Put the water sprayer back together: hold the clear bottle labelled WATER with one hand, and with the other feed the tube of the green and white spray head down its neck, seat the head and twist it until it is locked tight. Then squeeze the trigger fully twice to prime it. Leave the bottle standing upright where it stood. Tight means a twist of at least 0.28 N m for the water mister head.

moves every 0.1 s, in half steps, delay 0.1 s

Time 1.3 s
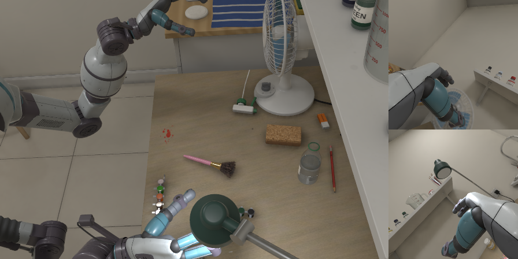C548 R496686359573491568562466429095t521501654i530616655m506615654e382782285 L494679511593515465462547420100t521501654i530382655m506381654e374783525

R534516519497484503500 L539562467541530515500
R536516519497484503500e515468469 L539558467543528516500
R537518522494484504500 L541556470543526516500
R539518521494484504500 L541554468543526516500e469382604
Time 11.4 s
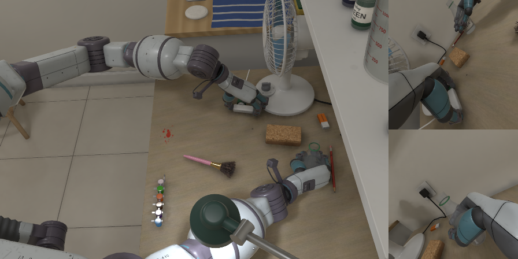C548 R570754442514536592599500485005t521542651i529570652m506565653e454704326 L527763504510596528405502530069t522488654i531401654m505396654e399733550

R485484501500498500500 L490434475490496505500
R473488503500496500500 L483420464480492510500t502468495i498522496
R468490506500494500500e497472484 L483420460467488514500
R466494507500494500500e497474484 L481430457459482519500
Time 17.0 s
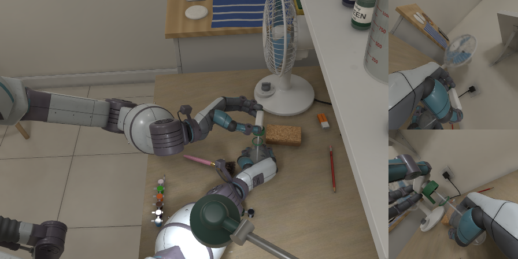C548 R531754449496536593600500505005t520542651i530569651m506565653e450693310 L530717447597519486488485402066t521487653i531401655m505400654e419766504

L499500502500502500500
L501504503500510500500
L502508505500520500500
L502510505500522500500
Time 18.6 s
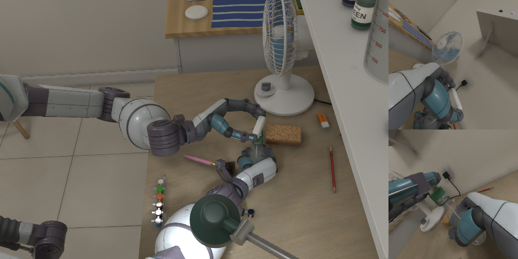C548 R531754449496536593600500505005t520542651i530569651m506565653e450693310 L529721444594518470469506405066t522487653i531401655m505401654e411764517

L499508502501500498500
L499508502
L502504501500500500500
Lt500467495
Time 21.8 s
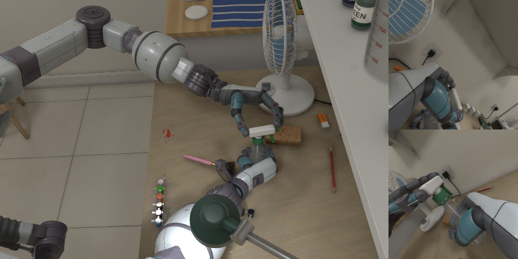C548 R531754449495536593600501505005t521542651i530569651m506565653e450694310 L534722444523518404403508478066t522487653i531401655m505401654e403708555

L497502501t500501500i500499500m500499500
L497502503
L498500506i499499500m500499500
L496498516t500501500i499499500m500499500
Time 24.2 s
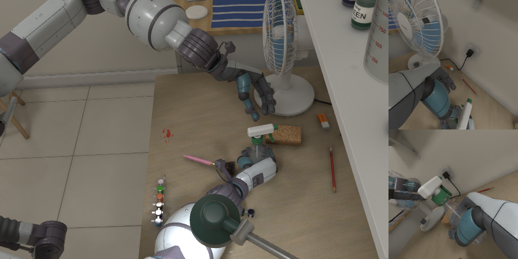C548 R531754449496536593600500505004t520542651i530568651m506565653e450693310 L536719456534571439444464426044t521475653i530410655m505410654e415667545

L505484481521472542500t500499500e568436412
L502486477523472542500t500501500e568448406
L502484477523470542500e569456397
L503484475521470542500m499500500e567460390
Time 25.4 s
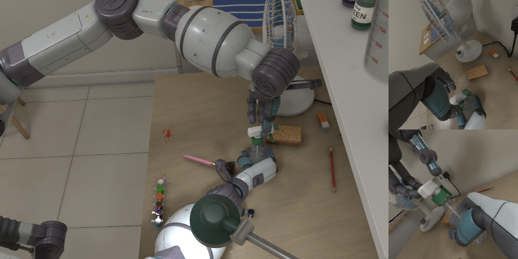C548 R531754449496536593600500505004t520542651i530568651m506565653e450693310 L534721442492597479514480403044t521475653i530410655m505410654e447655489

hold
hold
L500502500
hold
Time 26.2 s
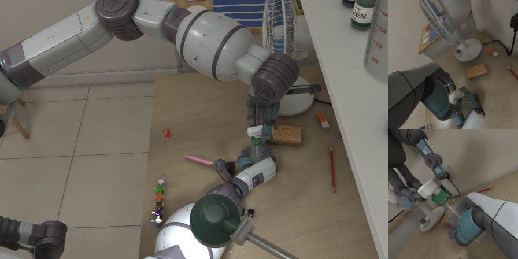C548 R531754449495536593600500505004t520542651i530568651m506565653e450693310 L534721442492597479514480403039t521472653i530413655m505412654e447655489

Lt500496500i500506500m500505500
Lt500497500i500506500m500505500
Lt500497500i500506500m500505500
Rt505525492 Lt500496500i500506500m500505500
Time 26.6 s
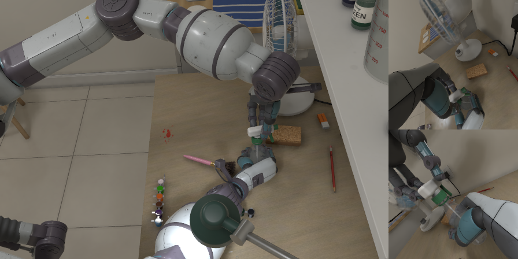C548 R531754449496536593600500505004t520542651i530568651m506565653e450693310 L534721442492597478515479403028t521468653i530421655m505418654e447655489

Lt500496500i500506500m500505500
Lt500496500i500506500m500505500
Lt500496500i500500499m500505500
Lt500496500i500499499m500505500
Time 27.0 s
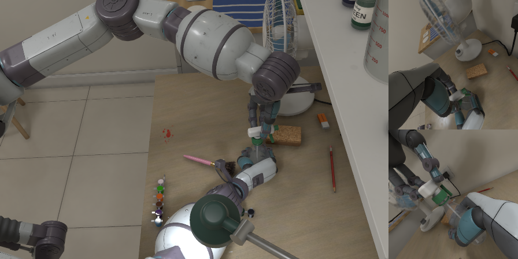C548 R531754449496536593600500505005t521542651i530568651m506565653e450693310 L534721442492597478515479403019t522464653i530425655m505424654e447655489

Lt500501500m500505500
Lt501490498i499510498m501503499
Lt502478493i499517495m501506496
L501500498500504500500t503468489i499521493m501509495
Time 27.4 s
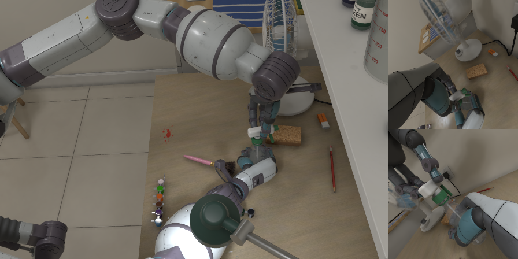C548 R531754449495536593600500505005t521542651i530568651m506565653e450694310 L534721442492597478515479403016t522462653i530427654m506426655e447655489

L501500496500514500500
L502500494500528500500t503470489i500521492m500510496
L502500494500548500500
L503500491500562500500e487486523
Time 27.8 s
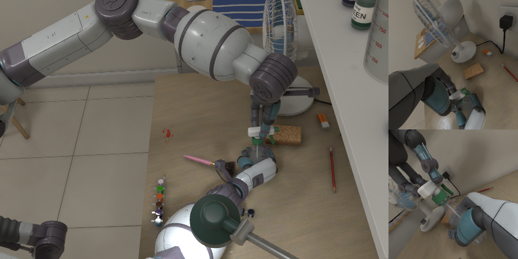C548 R531754449496536593600500505004t521542651i530568651m506565653e450693310 L534721441488597481493480402015t522461653i531427655m506426654e446654491

L503502491501570498500e482482532
L502502490499576497500e483490541
L500500489498576499500e482496544
L499502491500576500500e482500544
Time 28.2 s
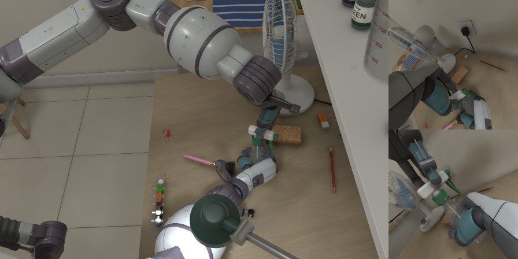C548 R531754449496536593600500505004t521542651i530568651m506565653e450694310 L535721439480598491443481420015t522461653i531427655m505426654e442651498

L498502489501576498500e480504548
L495502490498574499500e480506548
L495502492498574499500e480510548
L495500492498574499500e480516550
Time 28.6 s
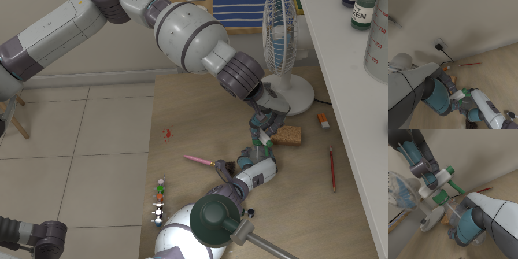C548 R531754449495536593600501505004t522542651i530569651m506565653e450694310 L534721438480598505408483464014t522462653i531427655m505426654e438652508

L492500493500574500500e481518546
L491502495500574500500e482520544
L491502495499572502500e485530541
L491500497499572502500e487528536
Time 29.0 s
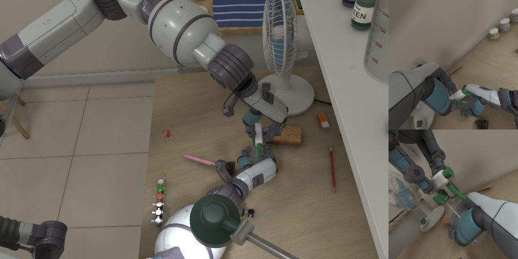C548 R531754449495536593600501505005t522542651i530568651m506565653e450694310 L532721437486598515403484518014t522462653i531427655m505427654e435657517

L490502498500570500500e488528532
L490500498500570500500e492532527
Rt502525491 L491500501499570502500e496538522
L492500504499568502500e502536513
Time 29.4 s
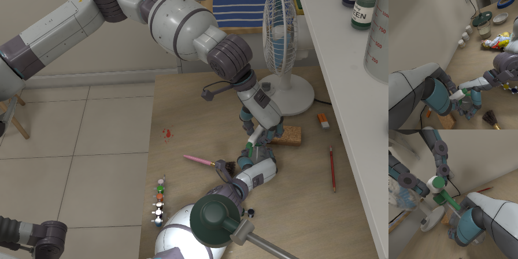C548 R531754449495535593600501505004t522542651i530568651m506565653e450694309 L531721437497598521425484565014t522462653i531427655m505427654e433663523

L490502503502568501500
L490502503502568501500
L492500504502568501500e510530495
L494500506502568501500
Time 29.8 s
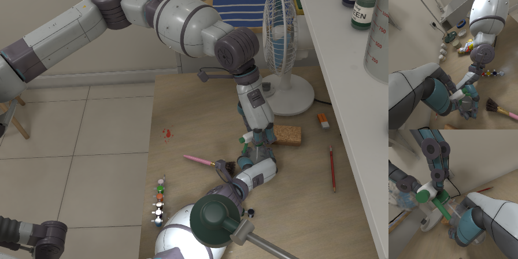C548 R531754449495535593600501505003t521543650i530568651m506565653e450694309 L529721438509598520466484593014t522462653i531427655m505427654e434671525

L494500506504564501500e518520481
L494502506503556503500e519514477
L497500503501548503500e516510478
L499500504502540501500
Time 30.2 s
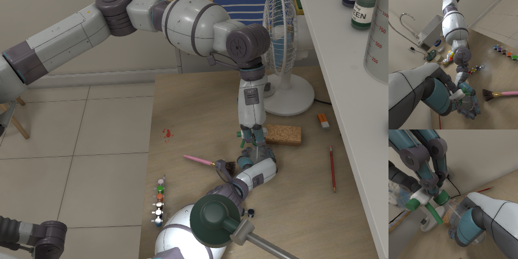C548 R531754449496535593600500505004t520543650i530568651m506565653e450694310 L528722439517597515508484598014t524462653i531427655m506428654e437675522

L499500504504534501500
L497502503504530501500
L497502503504530501500t499469488i498522491m501506497
L499502504504530501500
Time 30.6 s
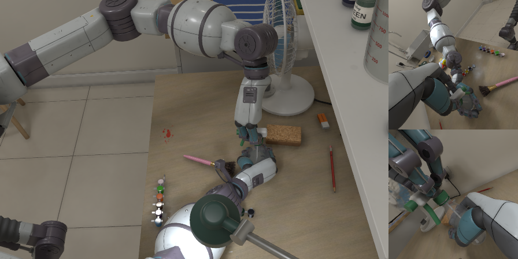C548 R531754449496536593600500504004t520543650i530568651m506565653e450693310 L528721439520597511531483594014t526462653i531426655m506430653e439677518

L501502504502530501500t497469489m501504498
L501502504503528499500e507496486
Rt503523492i499488496m501493496 L501502504503522499500t495470488i500524490
L499502502504516501500
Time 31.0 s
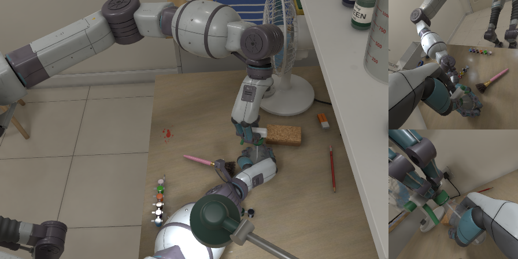C548 R531754449496536593600500504004t521543650i530568651m506565653e450693310 L528721440523597507548482586013t527462653i530425655m507431653e441677516

L499502502504512501500
L501502503502510501500
L501502504503512499500t493470489i498524491m500503499
L501502503503512499500
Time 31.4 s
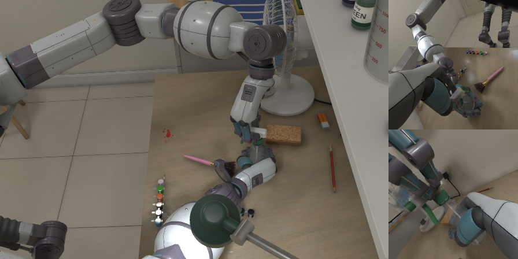C548 R531754449497536593600500503004t521543650i530568651m507564652e450692310 L528722440523597506553482583013t527462653i530425655m507431653e441678514

L499502502502512501500
L501502503502512501500t493470488i500525489
L501502503503512499500
L501502503503512499500t492471488i501525490
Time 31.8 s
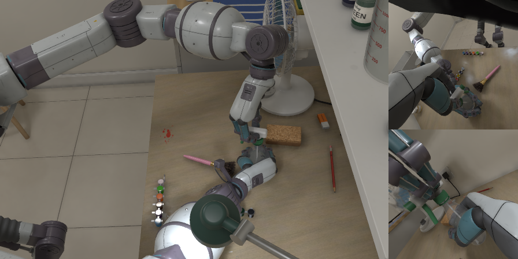C548 R531754449497536593600500504004t521543650i530568651m507564652e450692310 L528722440523597504559482579013t527461653i528424655m506431653e442678513

L501502503503512499500
L501502503504514499500t490471488m500502499
Rm500495498 L501502503504520499500
L501502503503526499500e509490482
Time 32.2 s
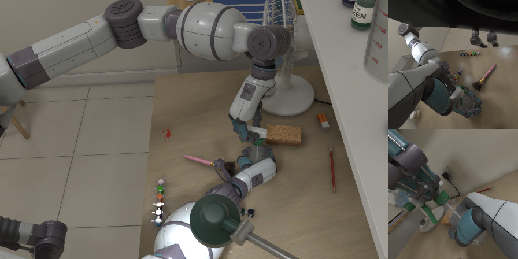C548 R531754449497536593600500503004t521543650i530568651m507564652e450692311 L528722441524597503566482572013t527461653i529424655m506431653e443678511

L501502504503524499500
R500500500500500500500 L500500500500496500500t489471488
hold
Lt488471488m500501499
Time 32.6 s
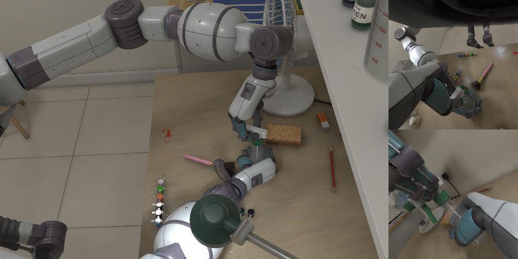C548 R531754449499536593600500502004t521543650i530568651m506565652e450691311 L528722441524597501567483572013t527461653i530424655m506431653e443678511

hold
L501500498
Lt494477492i500521493
L499498502t495491498i500508498m500501500
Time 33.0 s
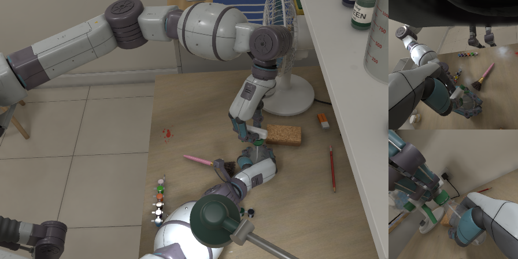C548 R531754449498535593600500502004t521543650i530568651m506565652e450691311 L528722441524597501567482572014t527461653i530424655m506430653e443678511

L497496501t500501500i500499500m500499500
Rt501523493i500487496 L496482501
L491466501500498500500
L496464505497480501500t499500499i500500499m500498500
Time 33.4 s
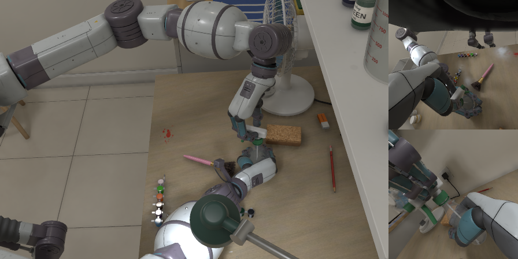C548 R531754449497536593600500503004t519542650i530569651m506565652e450691311 L527718441524597502567482572017t527463653i530422655m506429653e443676512

L505476510495462502500t499502499i500498499m500497500
L513488511492454505500t498506500i500494500m500490501
Rt505524492 L515496512487450508500t496508500i500492500m500487501e482502532
L516500510485450507500t496510501i500491500m500486501
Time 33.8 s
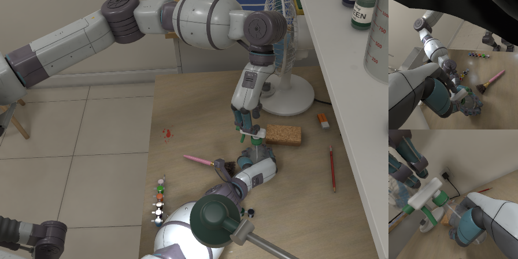C548 R531754449497536593600500503004t519542650i531568651m506565652e450692311 L529714443519598503541489591029t525468653i530417655m506420654e439676517

L515498512483450507500t497511501i500490500m500487501
L515500512480450510500t498511500i500489500m500488500
L514502509477452511500t499511500i500489500m500489500e475518540
L514504509476454513500t499511500i500489500m500489500e471516540
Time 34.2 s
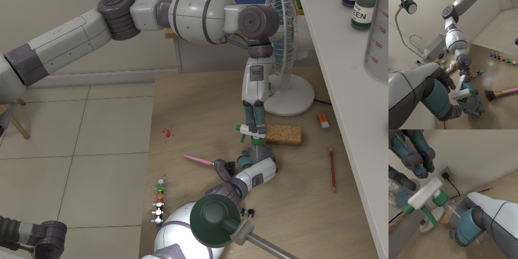C548 R531754449497536593600500503004t519543650i531568652m506565652e450692311 L532714445512599495505504600057t522481653i530404655m506404654e435679525

L511504510474454514500t500512500i500489500m500489500e470520542
L511504510473454516500t500511500i500489500m500489500e468522542
L510506512474456518500t500509500i500491500m500491500e469522538
L507506511474458520500t500505500m500494500e470520536
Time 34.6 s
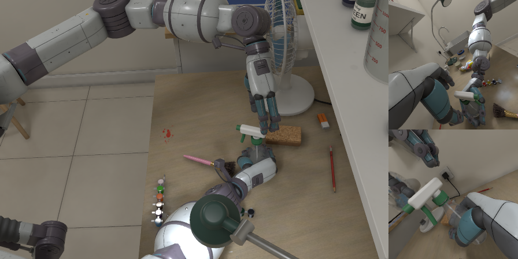C548 R531754449497536593600500503004t519543650i531568652m506565652e450692311 L534714446503598479469521593084t521494654i530390655m506391654e429683533

L505508510472460520500e470520536
L502510511473460522500
L502512511473460527500
L499514508473462527500
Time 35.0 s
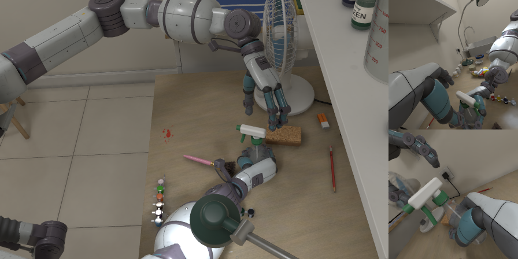C548 R531754449497536593600500503004t519543650i531568652m506565652e450692311 L535716448495591460438529573088t521497653i530388655m506388654e423687540

L497518508475464529500
Rt505524492i499487495m500495498 L492526505476466532500
L487534500476468530500e472506526
L481550487485478518500
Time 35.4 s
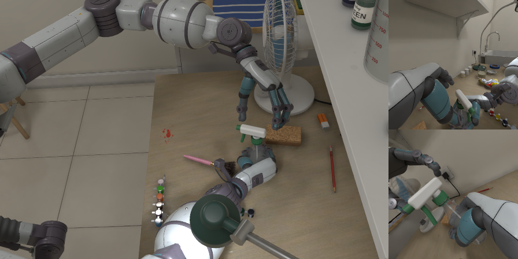C548 R531754449497536593600500503003t520543650i530568651m506565652e450692311 L533721448489580442416523549089t521497653i530388655m506388654e417689546

L477558475495492507500
L482552472
L491538478500500500500
L496520488
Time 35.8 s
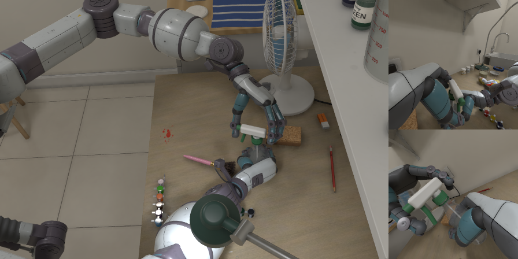C548 R531754449497536593600500503003t520543650i530567651m506565652e450692311 L529732443488579439413522545089t521497653i530388655m506388654e416693547

hold
hold
L496504499496494499500t500499500m500501500
L492508497493488495500t500496500i500503500m500505500
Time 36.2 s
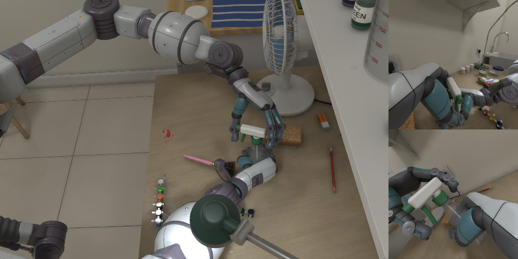C548 R531754449497536593600500503003t520543650i530567651m506565652e450692311 L529733442490578438413523543088t521497653i530388655m506388654e415694547

L494506498495492496500t500492500i500507500m500508500
Lt500490500i500499500m500510500
Lt500489500m500511500e500494500
Rt506524493 L503502499t500490500m500511500
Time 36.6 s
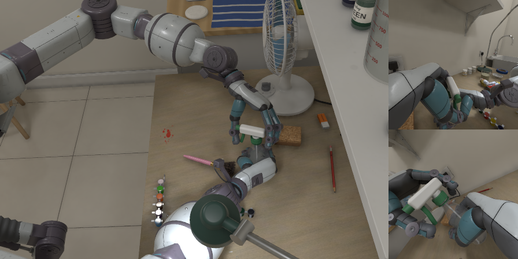C548 R531754449497536593600500503003t520543650i530567651m506565652e450692311 L528733442493577436412525540074t522488653i530387655m506399654e414694549

Lt500503500m500511500
L503502497m500511500
L505500498t499501500m500507500
Lt500486499i500507500m500500499
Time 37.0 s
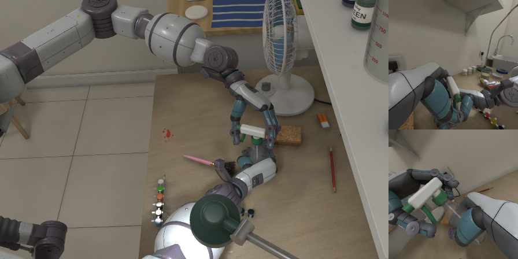C548 R531754449497536593600500503004t521542651i530568651m506565652e450692310 L529733441493577436412525540071t522490654i530386655m506412655e414694548

L503500499t501473497i500516500m500501498
Lt502464494i500521500m500505497
Lt501470495m500506498
L502500501t499471493i500520498m500514498
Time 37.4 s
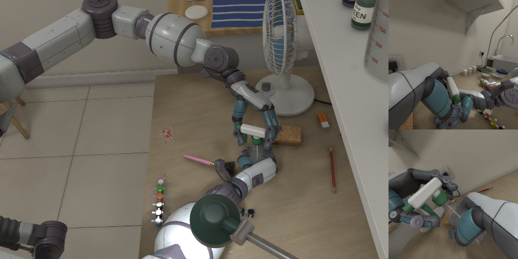C548 R531754449497536593600500503004t521542651i530568651m506565652e450692311 L529733441493577436411525539044t525472652i530401655m506414652e415693548

L502500501t498474493i500519497m500515498
Lt498473492m500515497
Lt498471492i500512499
L500502500
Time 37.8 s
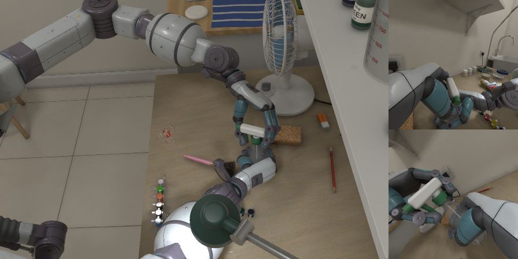C548 R531754449498536593600500503004t521542651i530568651m506565652e450691311 L529733441493577436411525539039t525472653i530408653m505418654e415693548

hold
hold
Lt498478494i500508499m501509497
L497502501t499492499i500503500m500503499
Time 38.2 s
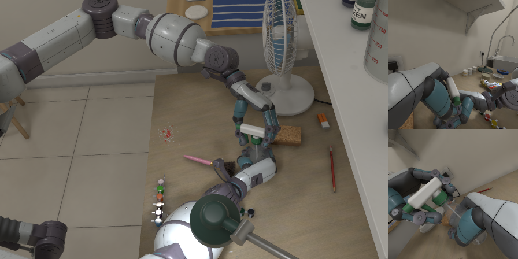C548 R531754449498536593600499503004t521542651i530568651m506565652e450691311 L529733441493577436411525539039t525472653i530407654m505418654e415693548

L495504502t500501500i500499500m499500500
L495504502m500499500
L495504502
Lt498495499i500501500m501501499
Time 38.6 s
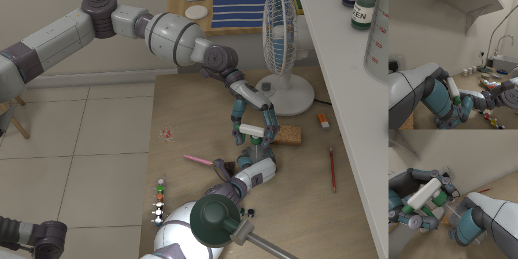C548 R531754449498536593600499503004t520542651i530568651m506565652e450692311 L528733442493577436411525539051t527480654i530403654m505414654e414693548

L497506501t498496499i500499500m500500499
Lt496500499i500496500m500493499
Lt494503500i500492501m500485500
Lt493508500i500488501m501481500
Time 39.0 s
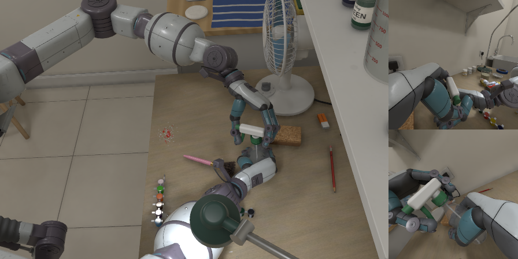C548 R531754449498536593600499503004t520542651i530568651m506565652e450692311 L528733442493577436411525539060t526482653i530396654m505406654e414693549

Lt492509500i500489501m501488501
Lt493507499i500493500m500496500
Lt498499500m500502501
Lt502498500m500506500
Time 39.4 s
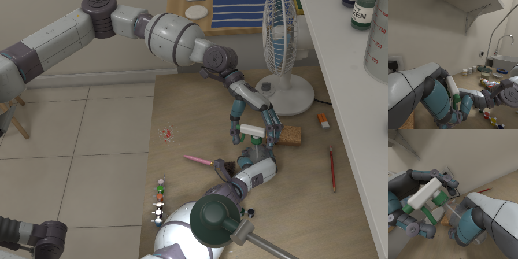C548 R531754449497536593600500503004t520542651i530568651m506565652e450692311 L528733442493577436412525540080t518490653i530384654m506395654e414694549

Lm500509500
Lt502500500i500501500m500511500
Lm500511500
Lm500511500
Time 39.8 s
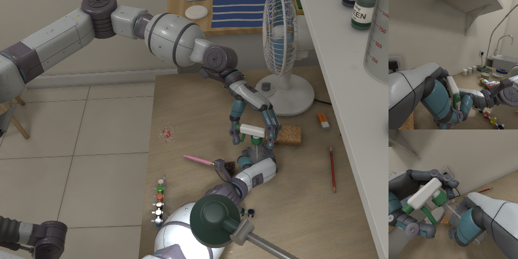C548 R531754449497536593600500503004t520542651i530568651m506565652e450692310 L528733442493577436412525540073t521489653i530384654m506407655e414694549

Lt500499500i500502500m500499500
Lt501487500i500510501m500501499
Lt502474498i500518501m500505498
Lt502466495i500522500m500509497
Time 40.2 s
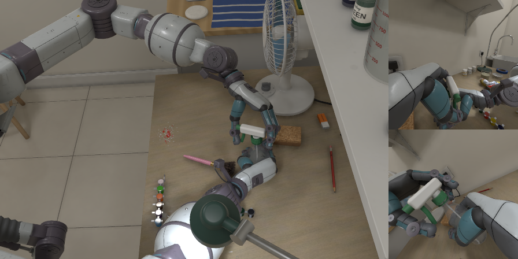C548 R531754449497536593600500503004t520542651i530568651m506565652e450692310 L528733442493577436412525540061t522483653i530392655m506410654e414694549

Rt506525491i499488496m500495498 Lt501471495
L503502499t499471492i500520497m501516496
L505502498t498474492i500518497m501518496
Lt498474493i500516498m501518496
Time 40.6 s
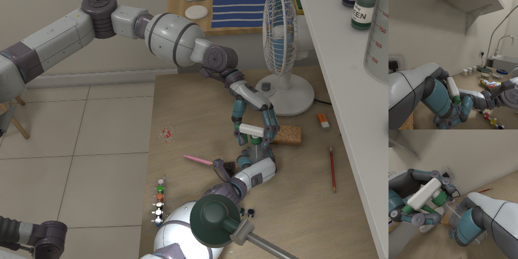C548 R531754449498536593600499503003t521543650i530568651m506565652e450691311 L529733441493577436411525539039t524471652i530406653m506416653e414694548

L503500499i500512499
Lt498472492i500510499
Lm501515495
L501502498
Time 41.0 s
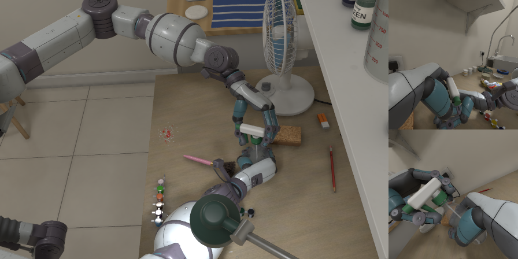C548 R531754449498536593600499502003t521543650i530568651m506565652e450691311 L529733441493577436411525539039t524472653i530408653m506417654e415694548

hold
Lt496471492
hold
hold
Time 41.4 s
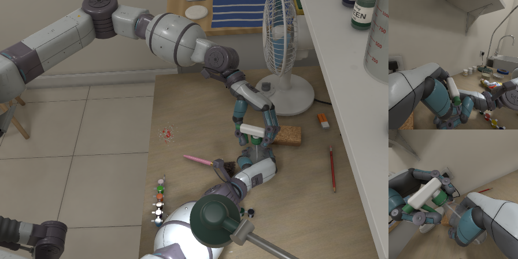C548 R531754449498536593600499502003t521543650i530568651m506565652e450692311 L529733441493577436411525539039t524472653i530408653m506417654e415693548

Lt498485497i500505500m500508498
L497502501t501500500i500501500m500501500
L495502502t500501500i500499500m500499500
hold
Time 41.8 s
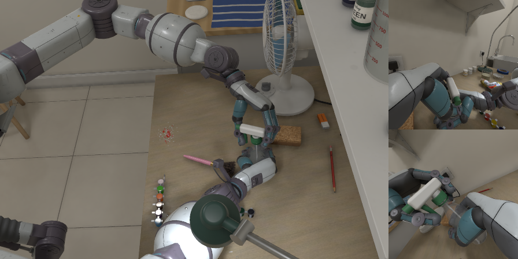C548 R531754449498536593600499503003t521543650i530568651m506565652e450692311 L529733441493577436411525539048t526479654i530405653m505415655e414693548

L497504501t498495499i500501500m500500499
L498504499t498495499i500501500
Lt497498499i500498500m501497499
Lt495502500i500493501m501489500
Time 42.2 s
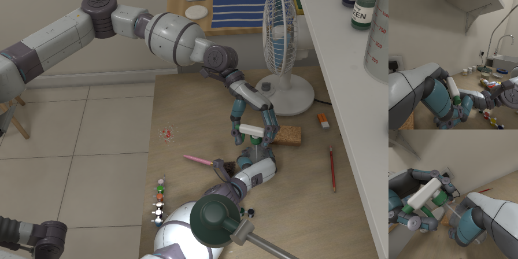C548 R531754449498536593600499503003t521543650i530568651m506565652e450692311 L528733442493577437411524539053t527481653i530402653m505413654e414693548

Lt493506500i500488501m501483500
Lt492510500i501485501m500482500
Lt492513499i501484500m500487500
Lt494515499i501484499m500490500
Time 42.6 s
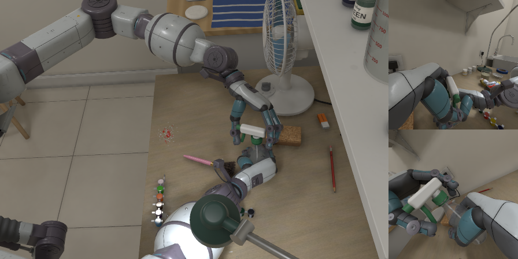C548 R531754449498536593600499503003t521543650i530568651m506565652e450692311 L528733442493577436411525539082t520491653i530383655m506393654e414694548

Lt499513499i500485498m500491500
Lt503509500i500489498m500490500
Lt504505501i500490497m500492501
Li500496498m500495500
